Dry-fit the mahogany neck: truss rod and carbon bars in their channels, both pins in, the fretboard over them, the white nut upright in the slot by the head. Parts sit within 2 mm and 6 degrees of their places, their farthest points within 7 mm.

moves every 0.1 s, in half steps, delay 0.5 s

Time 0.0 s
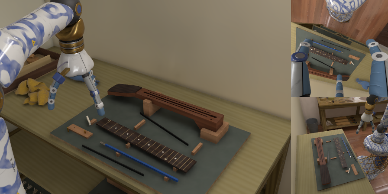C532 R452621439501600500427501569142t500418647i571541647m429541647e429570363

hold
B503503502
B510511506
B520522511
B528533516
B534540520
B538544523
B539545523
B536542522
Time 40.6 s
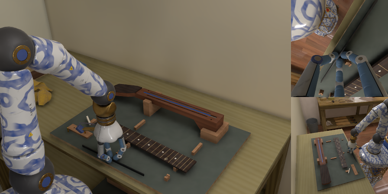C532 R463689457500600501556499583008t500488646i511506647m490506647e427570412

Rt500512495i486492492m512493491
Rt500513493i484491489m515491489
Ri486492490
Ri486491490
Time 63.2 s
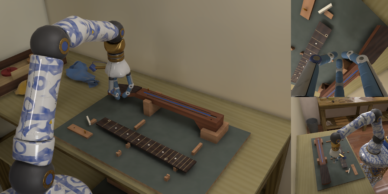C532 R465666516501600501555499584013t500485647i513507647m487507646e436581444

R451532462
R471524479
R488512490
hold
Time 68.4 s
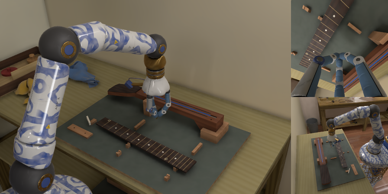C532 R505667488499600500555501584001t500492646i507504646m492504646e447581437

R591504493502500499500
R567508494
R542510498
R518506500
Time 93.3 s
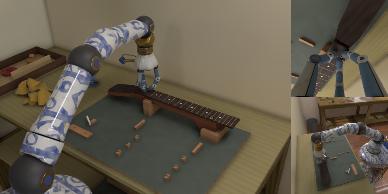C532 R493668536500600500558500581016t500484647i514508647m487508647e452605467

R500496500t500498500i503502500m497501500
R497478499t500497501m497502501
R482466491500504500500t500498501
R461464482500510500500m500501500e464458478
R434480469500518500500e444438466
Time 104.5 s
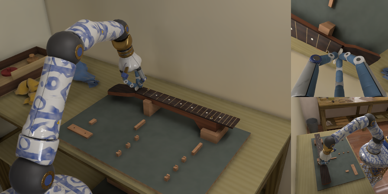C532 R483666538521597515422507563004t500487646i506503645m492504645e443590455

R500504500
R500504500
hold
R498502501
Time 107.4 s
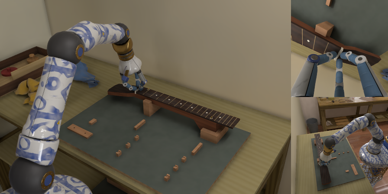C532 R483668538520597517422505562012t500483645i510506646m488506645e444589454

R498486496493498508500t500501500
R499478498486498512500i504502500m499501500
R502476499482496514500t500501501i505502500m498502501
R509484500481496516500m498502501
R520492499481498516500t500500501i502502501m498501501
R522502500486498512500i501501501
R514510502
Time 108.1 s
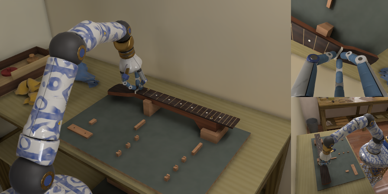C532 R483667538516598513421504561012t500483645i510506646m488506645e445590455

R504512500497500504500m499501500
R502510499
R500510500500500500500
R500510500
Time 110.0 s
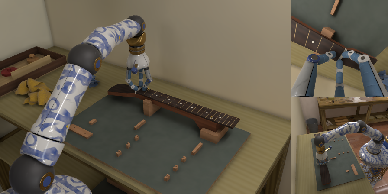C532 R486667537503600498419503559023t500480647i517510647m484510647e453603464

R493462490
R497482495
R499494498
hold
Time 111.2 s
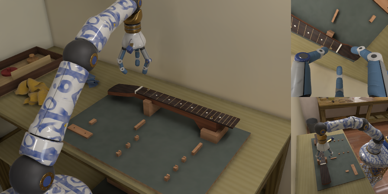C532 R483645533501600500419501559068t500458647i537521647m463521647e451598461

hold
hold
hold
hold
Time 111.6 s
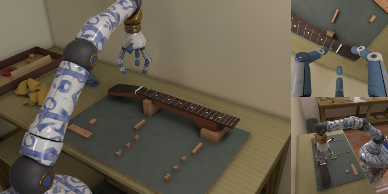C532 R483645533501600500419501559068t500458647i537521647m463521647e451598461

done
